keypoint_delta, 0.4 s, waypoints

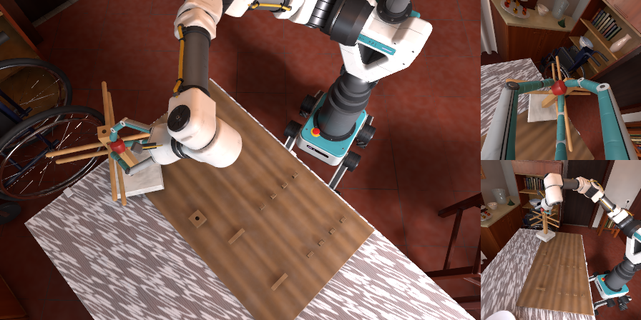R -281 734 326, -81 54 22, 23 -5 97, 28, tips 0 -22 199, 14 8 199, -19 12 199. Base. Camera 1083, 0 93 37, 100 0 0

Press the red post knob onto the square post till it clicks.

R482491542484463500466450471t500507498i493497498m509493497 B500500500
